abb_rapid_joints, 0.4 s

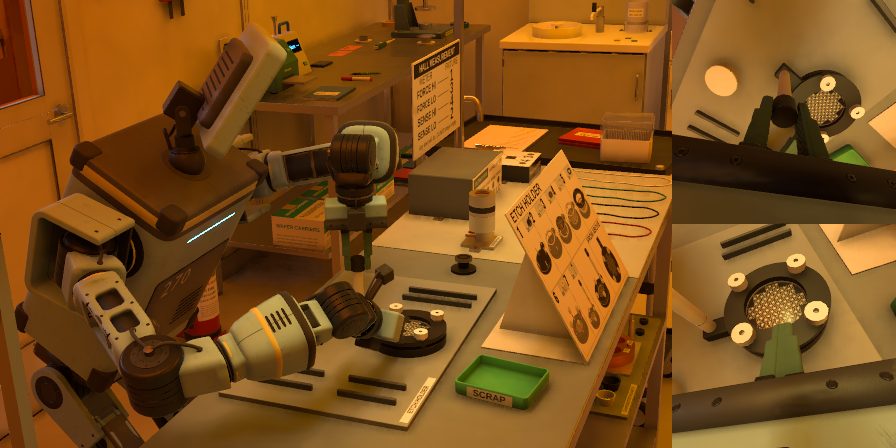R joints 102 38 -69 94 -71 53 -41, 572 -44 55, 10 82 -56, 99 -11 1, 0. L joints 132 14 -78 92 -78 104 -163, 474 18 153, 0 -1 -100, 89 45 0, 25. Torso joints 354. Base. Camera 1175 -1488 832, -42 84 -34, 90 43 -5
T_ROB_R: MoveAbsJ [102.0,38.2,-69.1,93.8,-71.3,52.9,-40.8], vmax, fine, tool0;
T_ROB_R: g_MoveTo 0.0;
T_ROB_L: MoveAbsJ [132.1,14.2,-77.5,91.6,-78.0,104.4,-163.0], vmax, fine, tool0;
T_ROB_L: g_MoveTo 25.3;
Set_torso [354.5];
Set_base [0.0,0.0,0.0];

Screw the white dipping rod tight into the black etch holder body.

T_ROB_R: MoveAbsJ [102.0,37.9,-69.7,93.4,-71.8,53.3,-40.5], vmax, fine, tool0;
T_ROB_L: MoveAbsJ [132.0,14.3,-77.4,91.5,-78.1,104.5,-165.8], vmax, fine, tool0;
T_ROB_L: g_MoveTo 40.3;
Set_base [0.1,0.0,0.0];
